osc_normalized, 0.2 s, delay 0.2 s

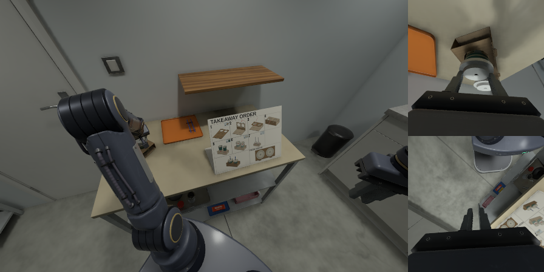R 356 -234 318, 0 0 -100, 0 100 0, 14. L 332 633 103, 22 49 -84, -91 41 0, 59. Base. Camera 42 41 664, 62 35 -70, 49 -87 0

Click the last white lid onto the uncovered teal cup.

[-0.002, -0.004, 0.000, 0.000, 0.000, 0.000, 0.74, -0.002, -0.002, -0.034, 0.000, 0.000, 0.000, -0.02, 0.000, 0.000, 0.000]
